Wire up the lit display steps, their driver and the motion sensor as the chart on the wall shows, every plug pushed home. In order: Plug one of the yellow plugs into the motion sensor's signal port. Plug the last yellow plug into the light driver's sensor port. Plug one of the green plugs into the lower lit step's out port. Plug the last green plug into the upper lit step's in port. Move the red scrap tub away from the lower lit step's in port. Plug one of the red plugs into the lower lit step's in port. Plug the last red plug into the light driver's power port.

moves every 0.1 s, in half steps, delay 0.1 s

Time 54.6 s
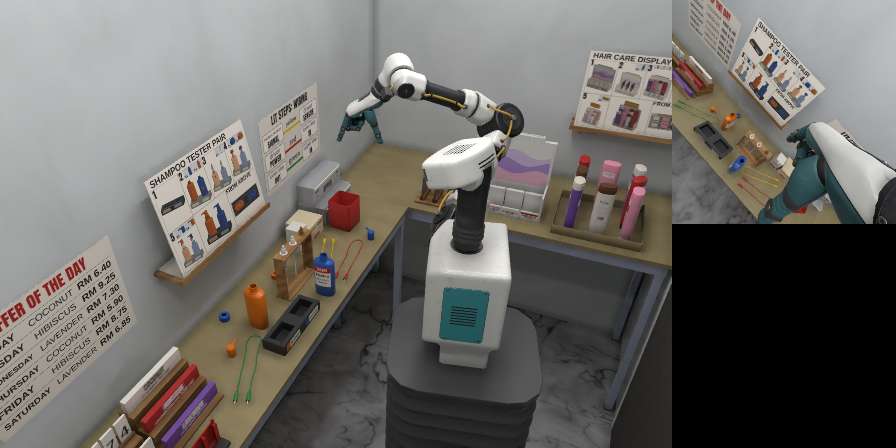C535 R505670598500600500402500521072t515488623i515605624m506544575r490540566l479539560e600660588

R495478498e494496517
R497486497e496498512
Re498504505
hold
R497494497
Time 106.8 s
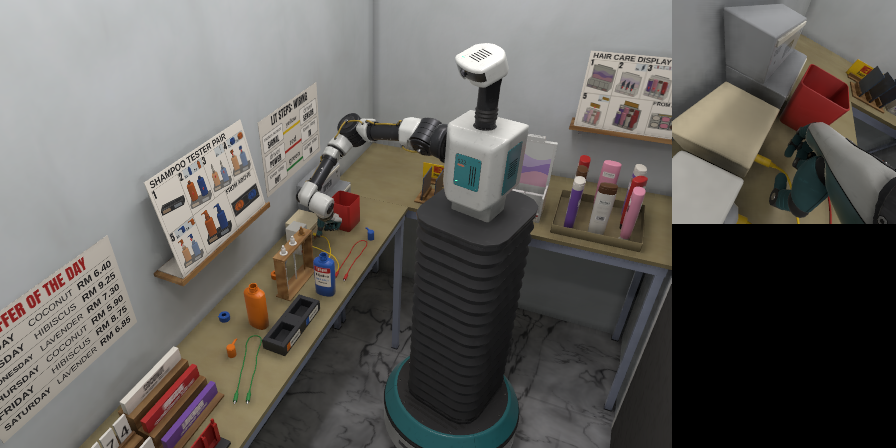C535 R471808675477597501547510588013t517527607i517567608m507543574r490541564l478540557e505712702

R485506512500496500500r500499501
R478514515r500499501l501500501
R477520513500498500500
R483522506500498500500
R492520501l500499501
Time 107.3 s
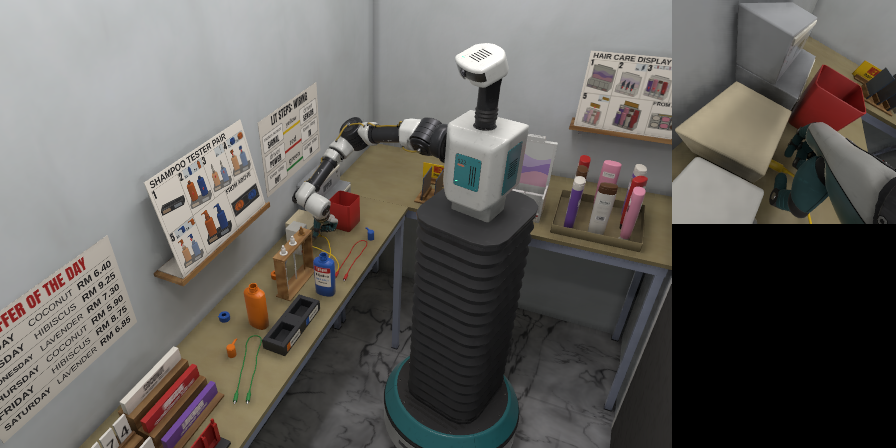C535 R467812678477597500545511589013t517527607i517567608m507543574r490540566l479540559e506716703

R497514499
R499506498
hold
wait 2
Rt500505500i500495500
hold
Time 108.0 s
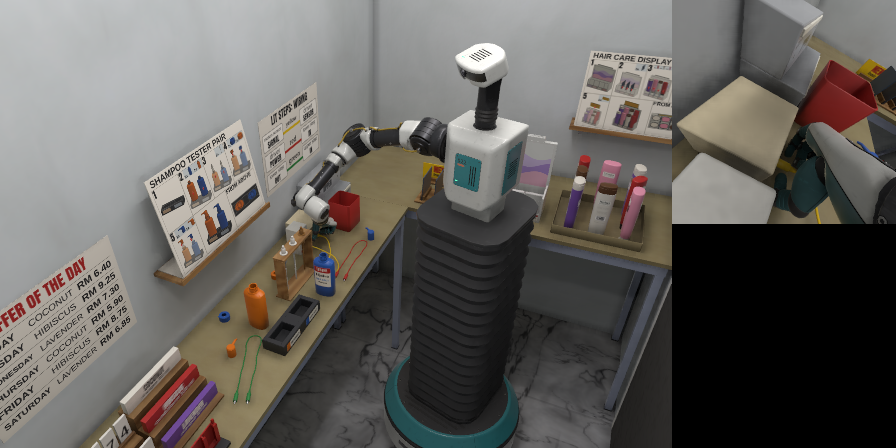C535 R466815678477597500545510589013t517527607i517567608m507543574r490540566l478539560e509722703

Ri501495500
Ri501495500
Rt500501500i501495500
Rt500502500i500495500
Rt500498500i500495500
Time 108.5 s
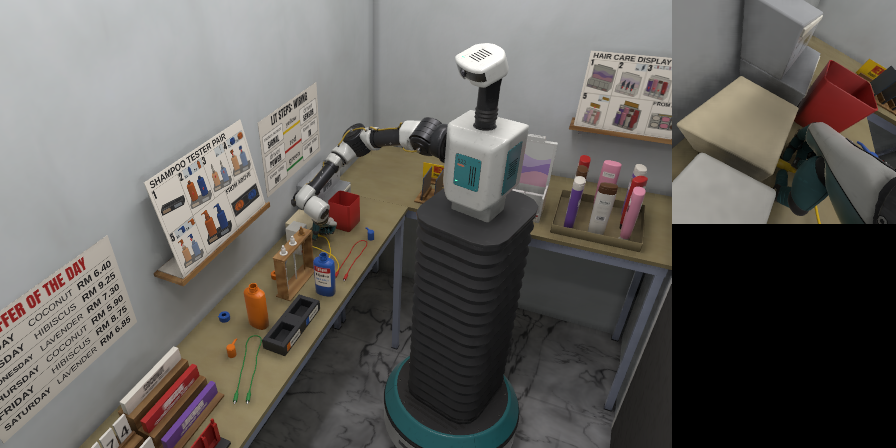C535 R466814678477597500545510589004t517532607i518560608m507543574r490540566l478539560e509722703

Ri500495500
Rt500500499i500499499
R501496497t501509496i501494495m500500499r500500499l501501498
Rt502516492i503488491m500500497r500500497
Rt502519490i503484489l501500497
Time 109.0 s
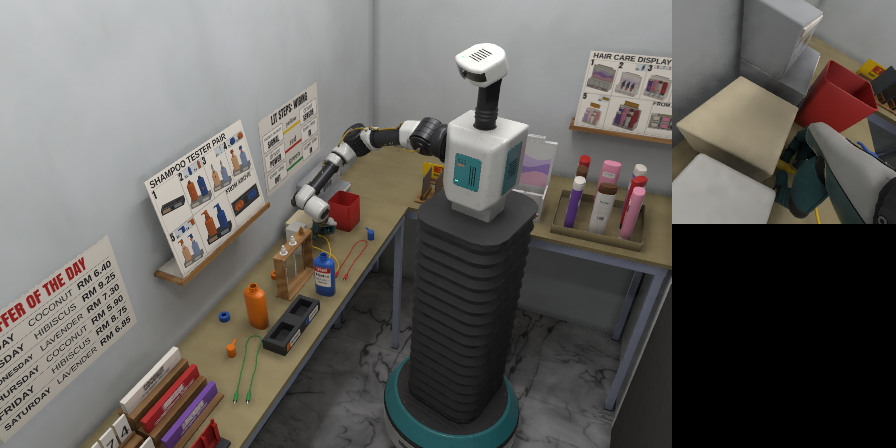C535 R466814678477597500545510589002t517532606i519555607m507543574r490540565l479539560e509722703

Rm500500497r500500497l501500497
Rt502518491i504483490m500500497r500500497
Rm500500497r500500497l500500498
Ri503483489m500500497r500500497l500500498
Rm500500497l500500498
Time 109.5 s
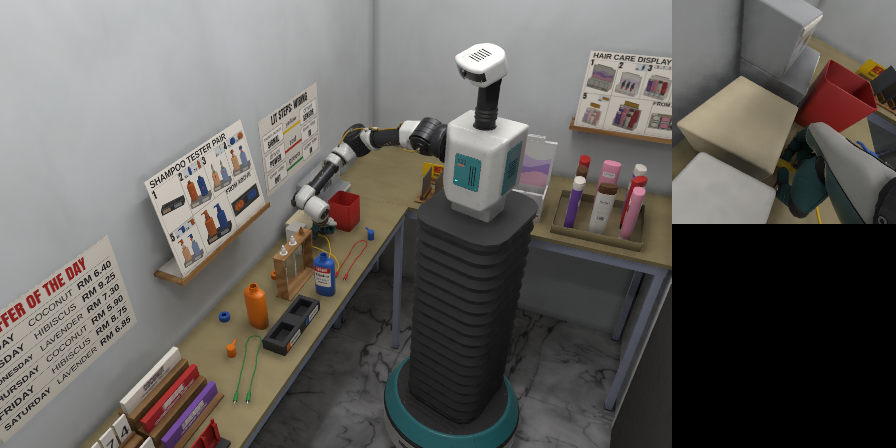C535 R466814678477597500545510589000t518535606i519555608m507543569r490540561l479539555e509723703

Rt502518490m500500497r500501497l500501498
hold
Rm500501497l500501498
hold
Rr499501499l500501499
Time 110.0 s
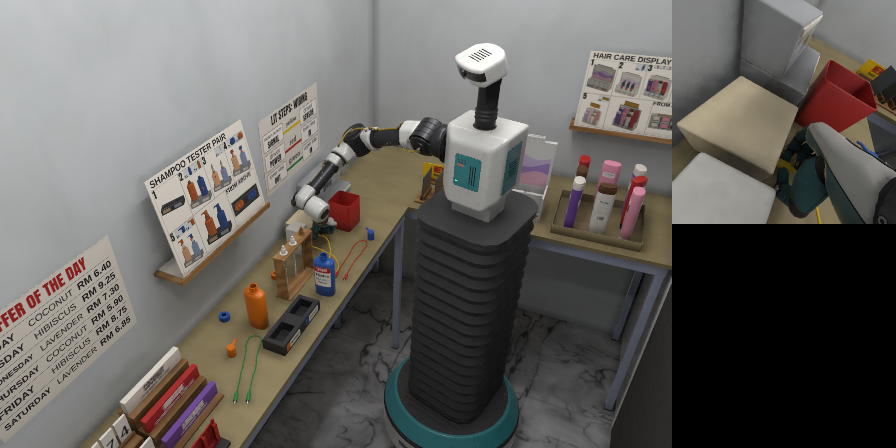C535 R466814678477597500545510589000t517535606i519555608m507544565r490541557l479540552e509722703

hold
hold
R497496499500504500500m500501500r500502499
R494494500500508500500
R490492502500508500500
R488492502500508500500
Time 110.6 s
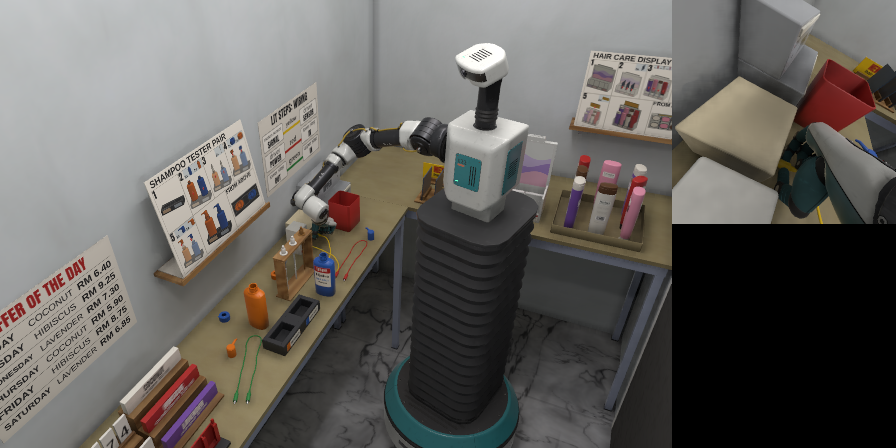C535 R466814678477597501548510587000t516535606i519555608m507545563r490543556l478541551e509723702

R487494500500506500500
R487496499500504500500
R485498501
R486500503
R487500505
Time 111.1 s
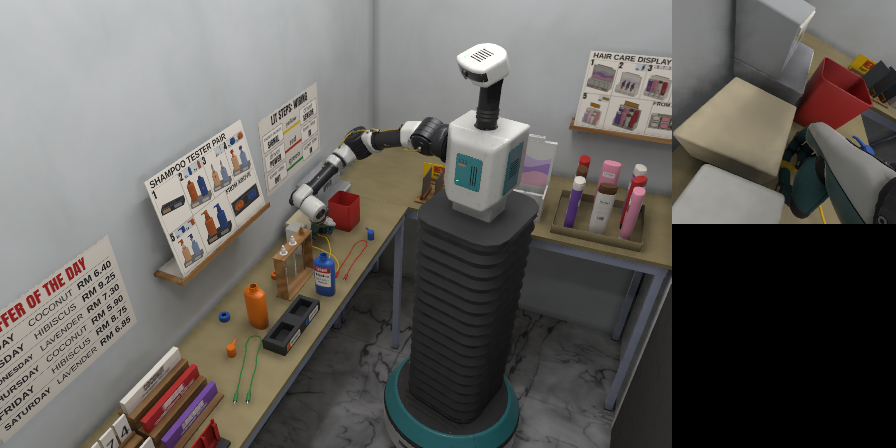C535 R465814678478598501552510585000t515535606i519555608m507545563r490543556l478541551e509725702

R488498507
R488494509
R490492508t506517491
R489492504503500501500
Rt506517490
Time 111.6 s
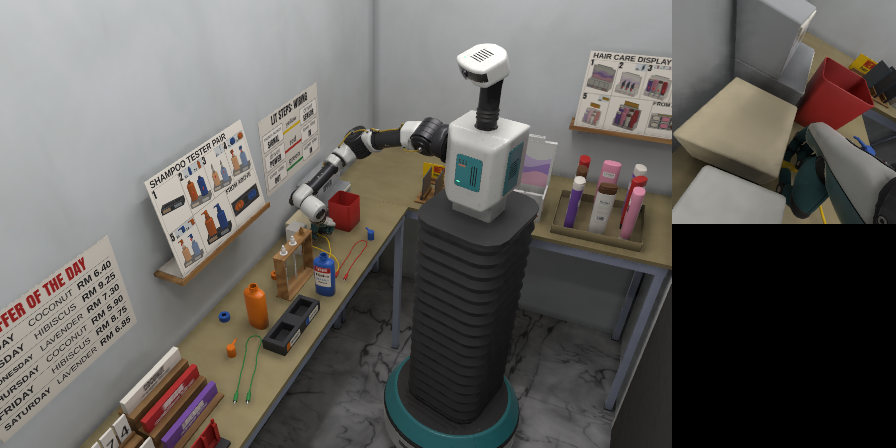C535 R465814679478598501551511585000t514535606i519555608m507545563r490543556l478541551e509725702

R486494503
hold
hold
R494496502
R500498500
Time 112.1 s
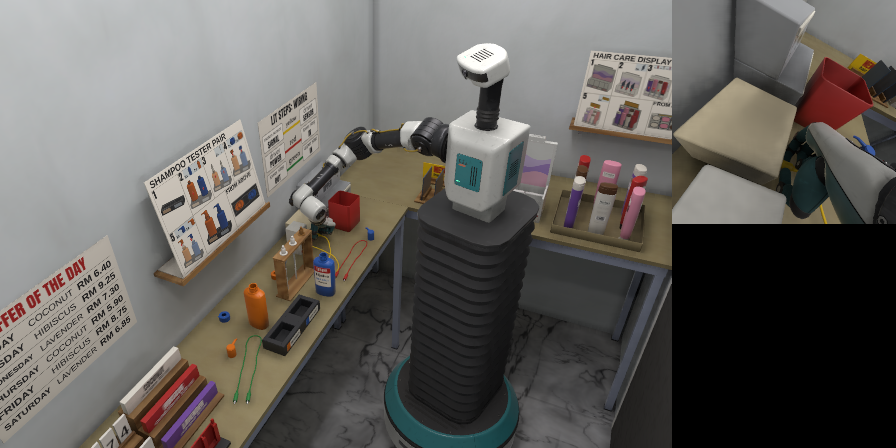C535 R465814679478598502552510585000t514536605i519555608m507545563r490543556l478541551e509725701

R504498499500494500500
R508498499500488500500
hold
R506496498
hold
